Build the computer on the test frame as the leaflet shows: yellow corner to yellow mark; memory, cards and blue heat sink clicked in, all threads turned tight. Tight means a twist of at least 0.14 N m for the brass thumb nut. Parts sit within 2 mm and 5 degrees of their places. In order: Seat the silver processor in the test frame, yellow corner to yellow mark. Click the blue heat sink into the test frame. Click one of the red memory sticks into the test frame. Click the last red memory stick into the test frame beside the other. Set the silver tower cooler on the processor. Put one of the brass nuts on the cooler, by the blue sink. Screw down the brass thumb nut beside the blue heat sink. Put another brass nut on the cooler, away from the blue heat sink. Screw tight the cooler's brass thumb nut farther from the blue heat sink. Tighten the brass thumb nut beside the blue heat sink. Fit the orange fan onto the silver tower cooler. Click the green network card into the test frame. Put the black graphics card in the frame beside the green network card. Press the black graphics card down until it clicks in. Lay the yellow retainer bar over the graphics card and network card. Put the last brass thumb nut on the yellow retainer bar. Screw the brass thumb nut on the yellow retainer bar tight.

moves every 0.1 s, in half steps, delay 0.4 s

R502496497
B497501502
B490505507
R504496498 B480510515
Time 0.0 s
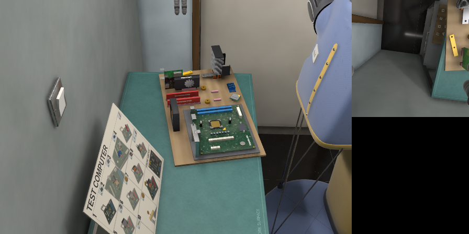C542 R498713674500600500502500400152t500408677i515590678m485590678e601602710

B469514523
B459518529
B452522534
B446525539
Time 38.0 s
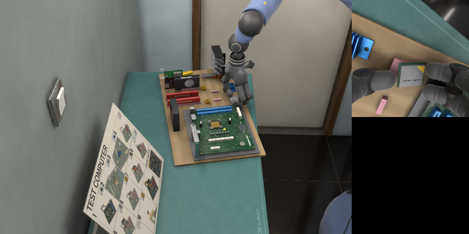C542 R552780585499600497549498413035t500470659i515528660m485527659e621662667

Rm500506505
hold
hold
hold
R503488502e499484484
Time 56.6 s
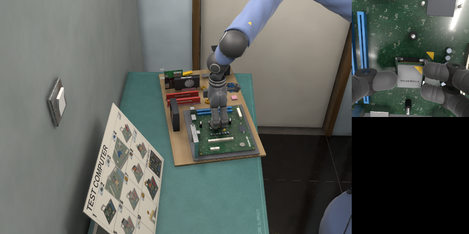C542 R531774546501600500513500401030t500472659i515524660m485524660e602661626

R501498498
R498500499
R496504499
R497508498
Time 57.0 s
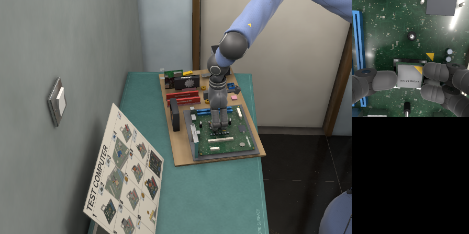C542 R531775545500600499513499401030t500472659i515524660m485524660e601662627

R500508497
R502506497
R503504500
hold
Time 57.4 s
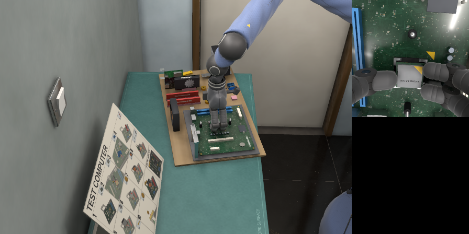C542 R530776546500600499513499401030t500472659i515524660m485524660e601663626

R501496498
hold
hold
hold
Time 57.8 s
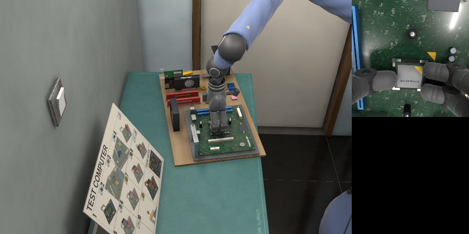C542 R530777546500600499513499401030t500472659i515524660m485524660e601664627

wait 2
Rt500503499i500498499m500498499
Rt500501500i500499500m500499500
Rt500499500i500501500m500501500
Rt500497500i500503500m500503500
Rt500496500i500504500m500504500
Rt500498500
hold
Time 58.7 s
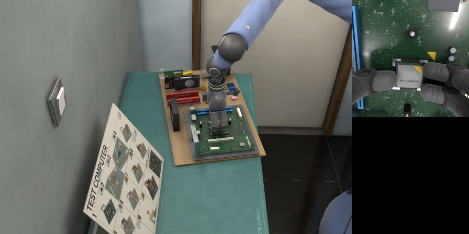C542 R530777545500600499513499401030t500472659i515524660m485524660e601664627

hold
Rt500501500
hold
hold
hold
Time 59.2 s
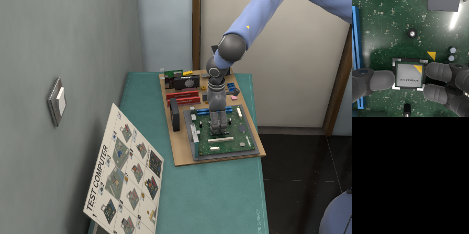C542 R530777545500600499513499401036t500470659i515528660m485528660e601664627

R502476504500504500500t500501500i500499500m500499500
R506456512500510500500t500503499i500498499m500498499
R513452534500526500500t500503500i500497500m500497500e521478530
R521466557500540500500t500502499i500498499m500498499e531470542
R524482569500550500500t500501500i500498500m500498500e531482557
R526494570500552500500t500501499e524502566
R524500569500552500500t500500501e519514570
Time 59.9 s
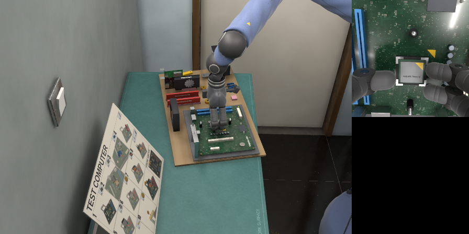C542 R530773547500600499509499400034t500471659i515528660m485528660e602662628

R525498572501552498500t500502499i500498499m500498499e520516568
R525498572501552498500t500500501i500500501m500500501e524508562
R526498570501552498500e534490552
R526496570500552500500i500501501m500501501e536492553
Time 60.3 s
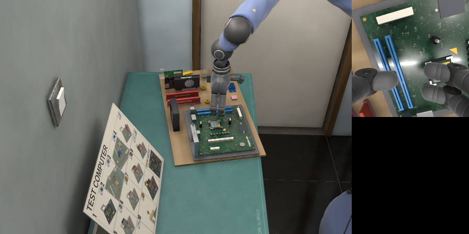C542 R535769562499600499471499404029t500474658i515525660m485525660e610658644

R526498570500552500500e531506559
R526500570501552498500
R526500570501552498500
R526498570501552498500
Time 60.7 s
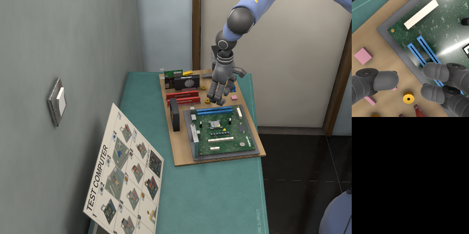C542 R540769576499600499441499420029t500474658i515525660m485525660e615658654

R525496568501550498500e538500547
R522500558501544498500e538484530
R518502547500536500500e528492525
R513506534500524500500
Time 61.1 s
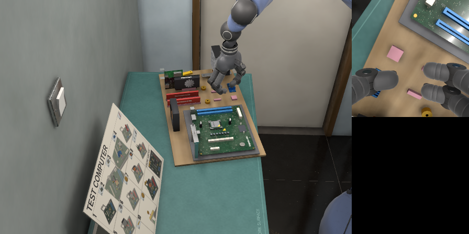C542 R546769594499600499412499453029t500474659i515525660m485525660e624661671

R508508520500514500500
R504506508
R503500500503502500500
hold
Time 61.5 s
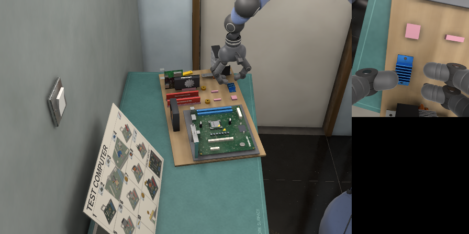C542 R550770606499600499402499481029t500474659i515525660m485525660e631659677

R502496497500500500500
R501500498
R501518498
R502536497
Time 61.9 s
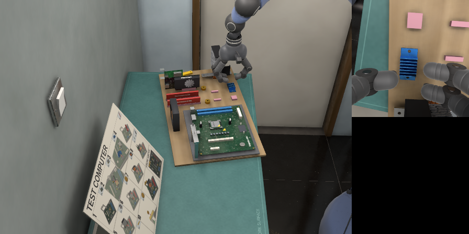C542 R550771608499600500401499486029t500474659i515525660m485525660e631660678

R504538498
R504526498
R504512498
hold
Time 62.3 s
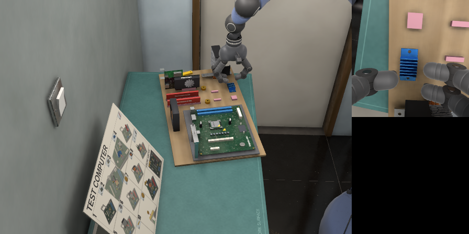C542 R550773608499600499401499486029t500474659i515525660m485525660e631661679

R501498498
hold
Rt500505500i500495500m500495500
hold
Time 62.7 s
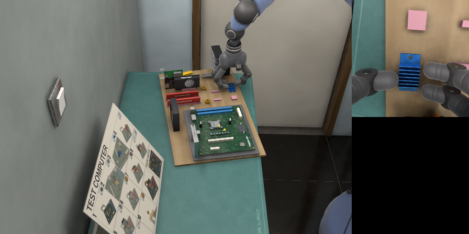C542 R551779608499600499401499486029t500474659i515525660m485525660e629664679

Rt500505500i500495500m500495500
Rt500499500i500499500m500499500
Rt500502498i500497498m500497498
hold
Rt500503498
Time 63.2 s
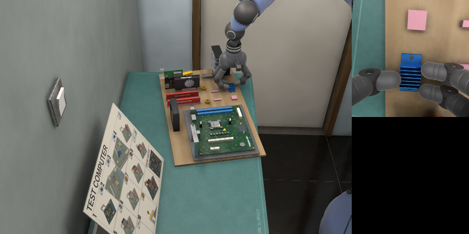C542 R551779608499600499401499486023t500476659i515522661m485522661e629665680

hold
Rm500498500
R501496498i500498500
hold
R501496498
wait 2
R501496498
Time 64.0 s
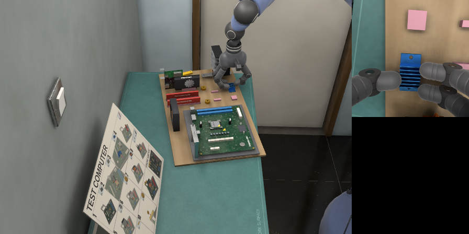C542 R550779608499600499401499486021t500477658i515520660m485521660e629665680

hold
R502496497
Rt500503499i500497499m500497499
R501494498t500504499i500496499m500496499
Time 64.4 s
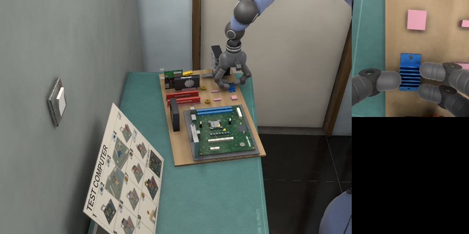C542 R550779608499600499401499486021t500477658i515520660m485520660e629664680

Re498496496
Rt500505498i500495498m500496498
Rt500506497m500495498
Rt500507497i500494498
hold
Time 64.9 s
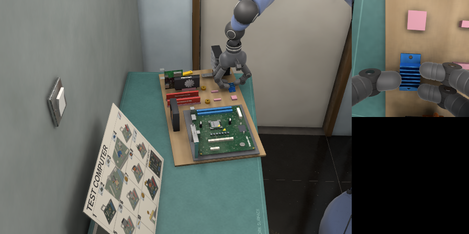C542 R550779608499600499401499486020t500477659i515520660m485520660e629664679

Rt500508496i500494497m500494497
hold
Rt500509495i500492496m500492496
hold
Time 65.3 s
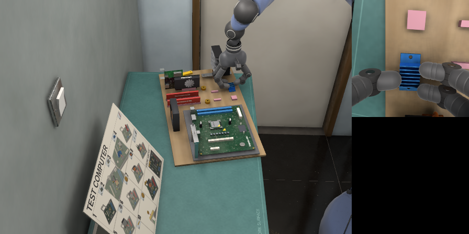C542 R550779608500600499401499486020t500477659i515520661m485520660e629663679

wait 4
R504474491
R504452478
R505450445
R506462413e476478451
R508478397502500501500e466482441
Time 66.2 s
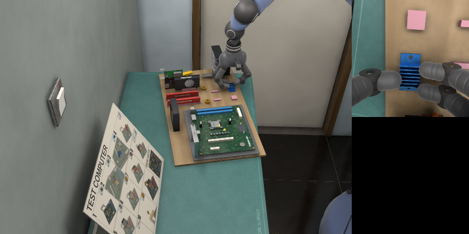C542 R551777607499600499401499486020t500477659i515520661m485520660e630663679

R510488391e463488441
R510494391499502502500e460496442
R508494393e462498440
R510494394e463498439
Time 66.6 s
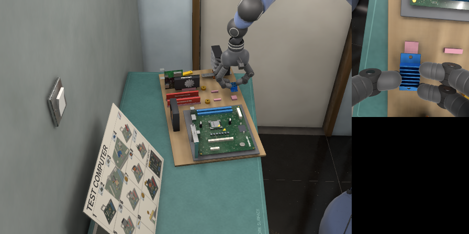C542 R551770595499600499401499486020t500477659i515520661m485520660e628659673

R510494391497500500500e462500436
R508494393e465500435
R509494395498500503500e466502434
R508500410e470506442
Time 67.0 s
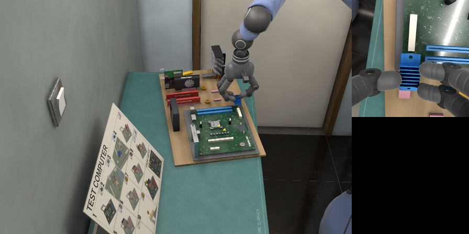C542 R553769569498600499401498487020t500477659i515520661m485520660e618655655

R507504426e473510451
R505510452e479514470
R503514472e484514484
R501510488
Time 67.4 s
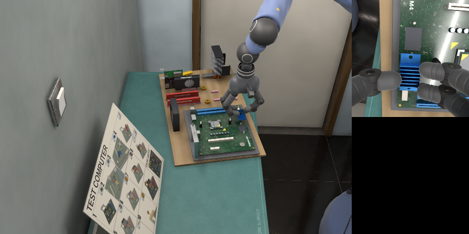C542 R554768549497600499401497487020t500477659i515520661m485520660e612655644

hold
R502496497
hold
hold
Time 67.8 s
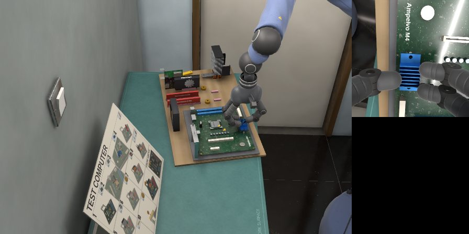C542 R555771541497600498401497487020t500477659i515520661m485520660e608656635

hold
R503500500
R503504500
R502508501499500502500
R500510500
R501510498
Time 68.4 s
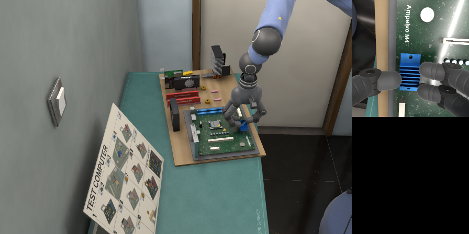C542 R555771540497600498401497487020t500477659i515520661m485520660e608656635

R502508497
R501506498
hold
hold
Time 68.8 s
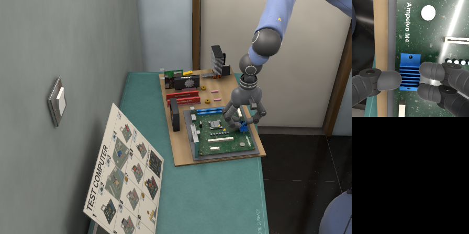C542 R555773541496600497401496487020t500477659i515520661m485520660e607658636

R501502498t500514493i500489494m500489495
R501504498t500516491i500487493m500487494
R501506498
R501510498
R501514498
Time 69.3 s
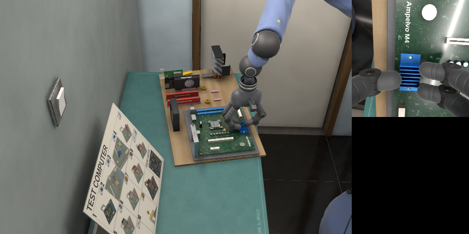C542 R555774541496600497401496487020t500477659i515520661m485520660e607659636

R501518498
R501520498
R501522498
R503522500
hold
R501520498
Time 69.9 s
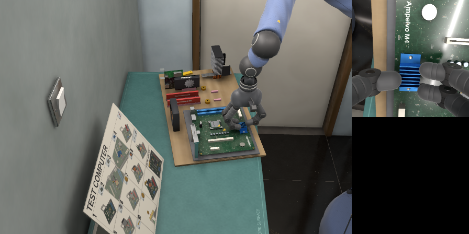C542 R555775541496600497401496487021t500477658i515520660m485520660e606659637

hold
hold
R501508498
R501500498e502496497
R503498500e502494497
Re498500499
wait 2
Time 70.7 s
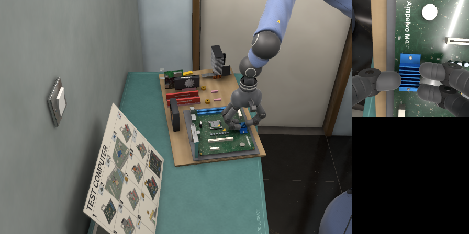C542 R555775541496600498401496487021t500477658i515520660m485520659e606659636

R501496498t500512494i500490495m500490495
R501494498t500504498i500496498m500496498
R501492498t500499500i500501500m500501500
R501488498502500501500t500498500i500502500m500502500
R501486498t500496500i500504500m500504500
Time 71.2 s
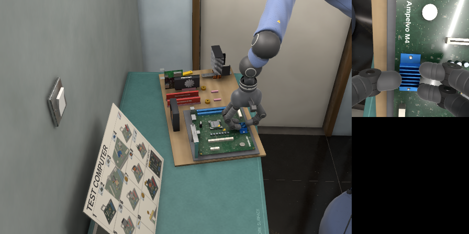C542 R555775541496600498401496487020t500477659i515520660m485520660e607658636

R502490497t500495500i500506500m500505500
R502492497t500497500i500504500
R501492498
hold
hold
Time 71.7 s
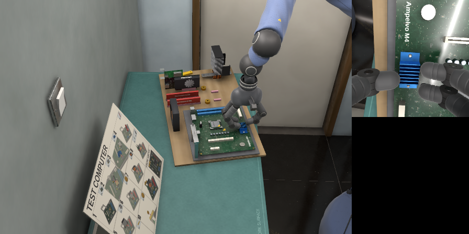C542 R555773541496600498401496487025t500475659i515522660m485522660e607657636

hold
R495482504500494500500t500507500i500491500m500491500
R483468510501484498500i500489500m500489500
R465470524501468498500t500506500i500494500m500495500
R449482537502456497500t500503500i500495500m500495500
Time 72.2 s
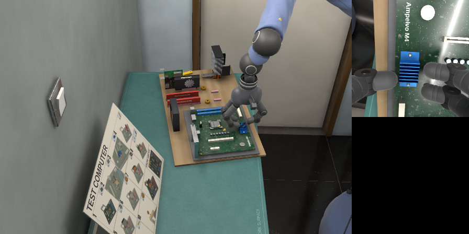C542 R555772541496600498401496487030t500472659i515525660m485525660e608656636

R438490544502450497500t500502500e504490491
R438494544502448497500t500503500e502488484
R440494543503448500500t500504500e500490480
R440492543503448500500t500502499i500498499m500498499e498492476
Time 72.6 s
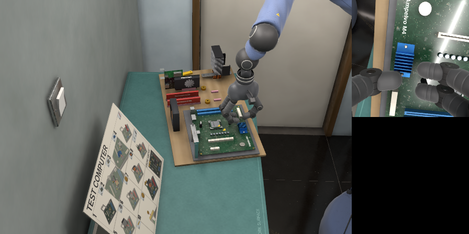C542 R551767543497600498403497474016t500479659i515517661m485517660e609654636

R440492543504448498500t500502500i500500499m500500499e496492468
R440494543504448498500t500501500e494492464
R440494543504448501500i500501500m500501500
R440492546504448501500e487508471
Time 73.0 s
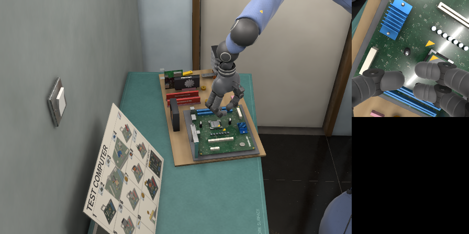C542 R538766553500600499420500441010t500482659i515515661m485514660e610651633

R441492544504448501500e482518474
R440494543504448501500e481518472
R441494541506448502500e479522475
R445494539506450502500e479524475
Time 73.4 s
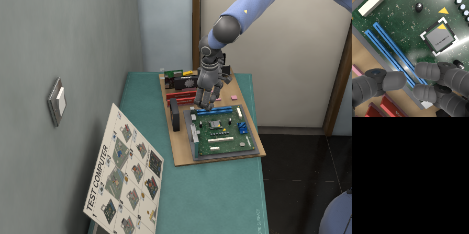C542 R524766563502600501448502415008t500484659i515514660m485514659e609649626

R451498537504458501500
R459500530503464502500e484520481
R473502517503474502500e483524493
R485506511503484502500e484526501
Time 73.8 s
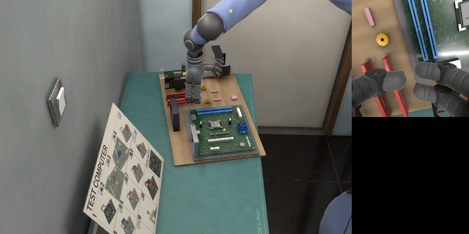C542 R509764574501600505489505401008t500484659i515514660m485514660e605653620

R494506505
hold
hold
hold
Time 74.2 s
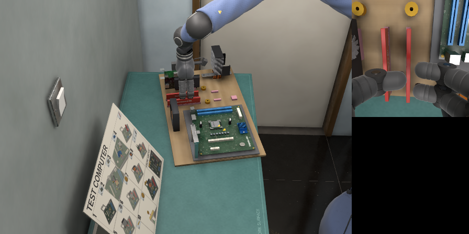C542 R501765580499600507512507401008t500484659i515514660m485514660e603656619

hold
hold
R502518494509500501500
R503536492516498502500
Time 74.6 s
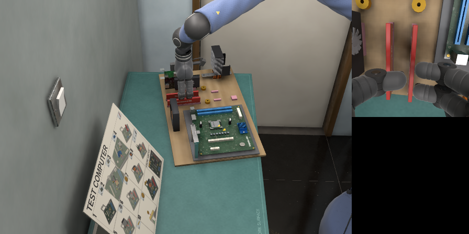C542 R501766581499600507514508401008t500484659i515514660m485514660e603657619

R504540491514498501500
R502530497507500500500
R503516500
hold
